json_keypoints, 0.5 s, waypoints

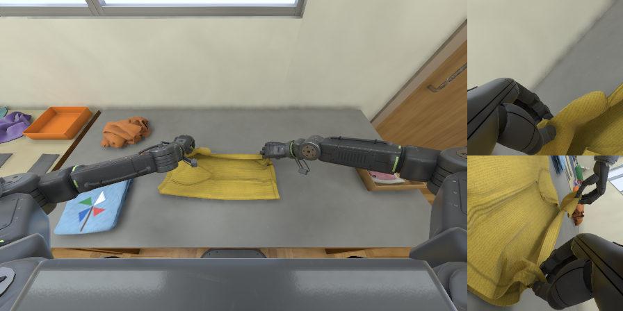R 512 -148 836, 46 6 -89, 3 100 9, 1, tips 14 36 102, 18 49 105, 3 50 104, -11 45 102, -24 47 91. L 522 175 870, 28 0 -96, -95 13 -28, 0, tips 13 -37 102, 17 -51 105, 3 -48 104, -10 -46 103, -24 -47 92. Base. Head 0 54. Camera 126 0 1385, 58 0 -82, 0 -100 0
{"right": {"points": [456.9, -156.0, 941.8, 511.9, -159.0, 834.6, 512.6, -138.0, 836.5], "thumb": [13.8, 36.0, 102.2], "index": [17.8, 49.2, 105.0], "middle": [3.1, 50.0, 104.4], "ring": [-10.5, 44.6, 102.1], "little": [-23.5, 46.5, 91.3]}, "left": {"points": [487.8, 175.9, 985.4, 512.3, 176.8, 867.5, 531.4, 174.2, 873.1], "thumb": [12.9, -36.7, 101.7], "index": [17.3, -50.6, 104.7], "middle": [3.2, -48.2, 104.2], "ring": [-10.4, -46.0, 102.6], "little": [-23.6, -46.9, 92.2]}, "base": [0.0, 0.0, 0.000], "head": [0.000, 0.951]}

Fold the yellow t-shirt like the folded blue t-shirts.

{"right": {"points": [421.0, -155.4, 926.4, 491.7, -156.5, 828.9, 492.0, -136.6, 830.9], "thumb": [13.6, 42.6, 99.8], "index": [16.9, 43.1, 103.4], "middle": [3.3, 47.4, 103.3], "ring": [-10.5, 44.6, 102.2], "little": [-23.5, 46.5, 91.4]}, "left": {"points": [437.3, 175.9, 966.2, 470.7, 178.5, 850.5, 489.4, 179.1, 857.6], "thumb": [14.5, -43.4, 98.9], "index": [17.0, -43.8, 102.4], "middle": [3.3, -46.1, 103.2], "ring": [-10.4, -45.9, 102.6]}, "base": [-0.1, 0.0, 0.000]}
